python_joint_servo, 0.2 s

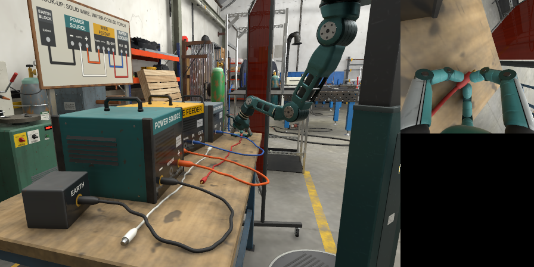R joints 1 21 81 16 -68 90, 620 -43 9, 44 -43 -78, -32 -89 31, 15, tips 0 -16 136, 12 7 136, -16 9 135. Torso joints 665. Base. Camera -474 959 344, 82 -53 -22, -55 -84 -1
arm.servo_j([0.014, 0.358, 1.418, 0.271, -1.195, 1.577])
arm.gripper.move(0.015)
arm.move_thumb(0.000, -0.016, 0.136)
arm.move_index(0.012, 0.007, 0.136)
arm.move_middle(-0.016, 0.009, 0.135)
torso.move(0.665)
base.move(0.000, 0.000, 0.000)

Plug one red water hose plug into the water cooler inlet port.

arm.servo_j([0.014, 0.356, 1.425, 0.272, -1.201, 1.578])
arm.gripper.move(0.000)
arm.move_thumb(0.000, -0.013, 0.135)
arm.move_index(0.009, 0.005, 0.134)
arm.move_middle(-0.011, 0.006, 0.134)
